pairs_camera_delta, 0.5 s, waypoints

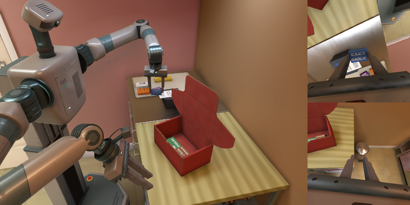R -19 256 680, 63 63 46, 4 56 -83, 30. L 17 -76 1260, 3 71 70, -100 -3 7, 63. Base. Camera 1745, -2 -83 -56

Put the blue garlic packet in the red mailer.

R: position x=+0 y=+0 z=+0 rotation rx=+0.0 ry=+0.0 rz=-0.1 | L: position x=-8 y=+79 z=-122 rotation rx=+0.2 ry=+15.5 rz=+11.0 grip=-2 | base forward=+0 left=+0 turn_left=+0.0
